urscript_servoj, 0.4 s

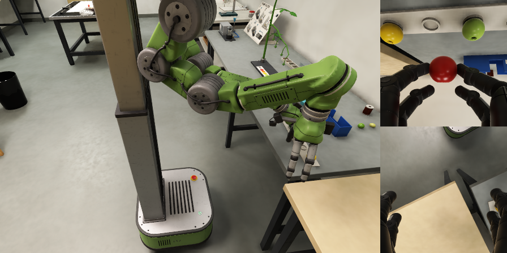R joints 33 -35 87 66 106 164 9, 372 -385 979, 0 0 -100, 44 90 0, 126, tips 18 -74 147, 18 74 147, -18 74 147, -18 -74 147. L joints -46 -6 44 53 -21 -55 -29, 576 -157 882, 79 -20 -58, 24 97 -1, 31, tips 18 23 146, 18 -25 146, -18 -21 147, -18 26 147. Torso joints 745. Base. Camera 15 -786 1456, 9 77 -63, 99 -12 -1
servoj([0.5716, -0.6114, 1.5251, 1.1499, 1.8452, 2.8649, 0.1543]) # right
rq_move(0) # right
set_thumb([0.018, -0.074, 0.147]) # right
set_index([0.018, 0.074, 0.147]) # right
set_middle([-0.018, 0.074, 0.147]) # right
set_ring([-0.018, -0.074, 0.147]) # right
servoj([-0.7972, -0.0966, 0.7674, 0.9292, -0.3692, -0.9564, -0.5142]) # left
rq_move(192) # left
set_thumb([0.018, 0.023, 0.146]) # left
set_index([0.018, -0.025, 0.146]) # left
set_middle([-0.018, -0.021, 0.147]) # left
set_ring([-0.018, 0.026, 0.147]) # left
set_torso([0.745])
set_base([0.000, 0.000, 0.0000])

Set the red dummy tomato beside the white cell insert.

servoj([0.5722, -0.6091, 1.5229, 1.1498, 1.8458, 2.8639, 0.1546]) # right
servoj([-0.6246, -0.3705, 0.9239, 1.1434, -0.2040, -0.9722, -0.7281]) # left
rq_move(221) # left
set_thumb([0.018, -0.009, 0.131]) # left
set_index([0.018, 0.020, 0.122]) # left
set_base([0.000, 0.000, -0.0002])
